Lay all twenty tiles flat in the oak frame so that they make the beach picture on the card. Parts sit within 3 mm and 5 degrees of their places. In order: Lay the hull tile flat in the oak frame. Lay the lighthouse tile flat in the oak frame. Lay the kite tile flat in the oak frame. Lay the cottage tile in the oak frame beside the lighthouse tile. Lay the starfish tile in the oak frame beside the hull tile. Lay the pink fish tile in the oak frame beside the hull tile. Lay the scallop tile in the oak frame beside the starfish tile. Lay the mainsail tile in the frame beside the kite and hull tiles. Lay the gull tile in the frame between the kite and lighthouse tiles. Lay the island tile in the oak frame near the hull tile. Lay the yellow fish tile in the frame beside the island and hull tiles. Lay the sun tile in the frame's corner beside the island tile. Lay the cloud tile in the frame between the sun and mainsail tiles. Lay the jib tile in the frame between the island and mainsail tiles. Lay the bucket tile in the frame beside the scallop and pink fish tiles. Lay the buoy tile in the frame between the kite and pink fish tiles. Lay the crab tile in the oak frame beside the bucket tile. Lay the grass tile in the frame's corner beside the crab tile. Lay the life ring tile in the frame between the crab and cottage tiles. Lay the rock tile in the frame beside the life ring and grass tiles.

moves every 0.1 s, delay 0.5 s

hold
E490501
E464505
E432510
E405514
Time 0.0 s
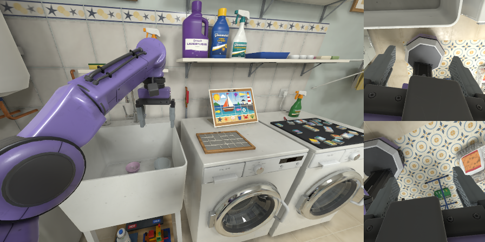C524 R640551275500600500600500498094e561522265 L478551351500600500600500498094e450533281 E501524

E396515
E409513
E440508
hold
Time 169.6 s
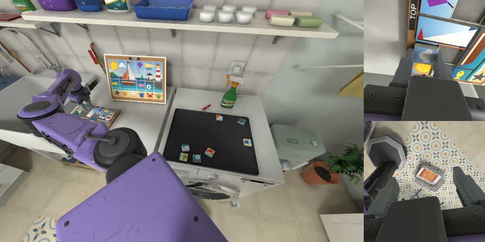C553 R629540156500600500564500424094e569510209 L350646386480598505478500402037e396576309 E550552

hold
hold
hold
hold
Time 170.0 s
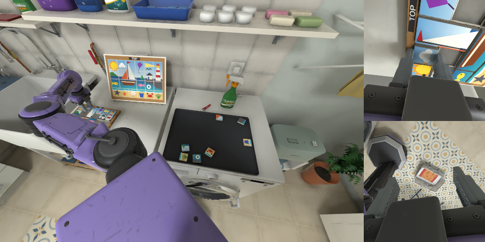C553 R629540156500600500564500424094e569510209 L350647386480598505478500402037e396577309 E550552

L500492500
L501484500
L505475499500499500500
L512470498500497500500e496488489
L527470497500494499500e494487486
L544474496500490499505
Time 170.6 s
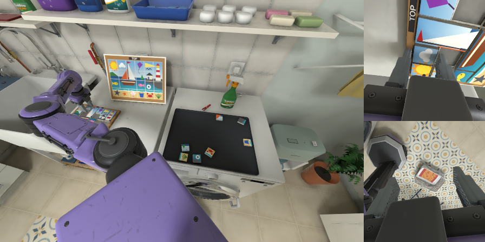C553 R629540156500600500564500424094e569510209 L350647386480598505478500402044e396577309 E550552

L564481494499486498500
L580488493499482498500
L591494491499479497500
L597498490500478496500
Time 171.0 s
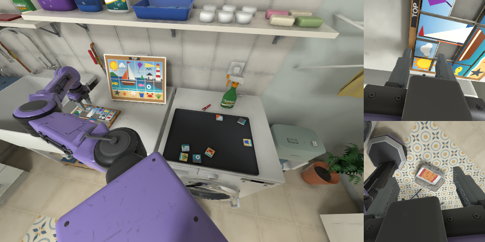C553 R629540156500600500564500424094e569510209 L351642386480598505479500402044e396574307 E550552

L599500490500477496500
L600501490500477496500
L601501490499477496500e509487518
L601501490499478496500
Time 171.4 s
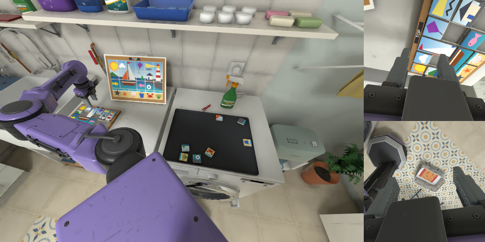C553 R629540156500600500564500424094e569510210 L365635385481598503489501401049e394569302 E550552

L601501490500478496500
L601501490500478496500
L600501490501477496500
L600501491501477496500
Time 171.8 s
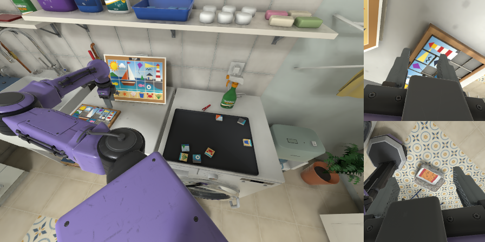C553 R629540156500600500564500424094e569510210 L398634382484599499516502401049e395561302 E550552

L600501491501477497500
L600501491501477497500
L600501491501478497500
L600501491502478497500
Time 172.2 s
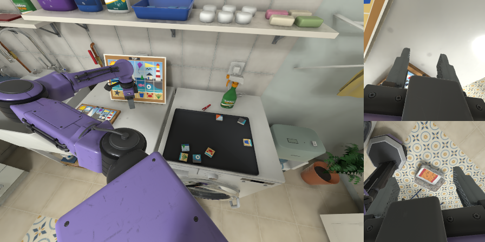C553 R629540156500600500564500424094e569510209 L429633380487599496539501408049e398558310 E550552

L600501491502478497500
L599501492502477497500
L599504492502477497500
L599507492503477498500
